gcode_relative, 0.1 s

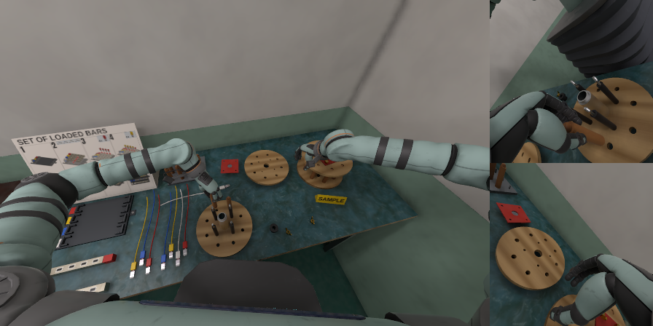R 509 -199 172, 0 0 -100, 94 34 0, 42, tips 13 12 105, 20 66 105, 6 67 106. L 364 138 127, 0 0 -100, 44 90 0, 11, tips 13 -27 105, 20 -50 106, 5 -51 106. Base. Head 3 49. Camera 80 3 662, 65 3 -76, 5 -100 0

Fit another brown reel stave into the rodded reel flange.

T1 G91 G1 X0.0 Y0.4 Z0.1 A0.0 B0.0 C0.0 S42.7
T2 G91 G1 X0.4 Y0.7 Z-7.5 A0.0 B0.0 C0.0 S0.0
T2 M100 (thumb) 0.9 -1.6 -0.9
T2 M100 (middle) 0.1 1.0 0.0
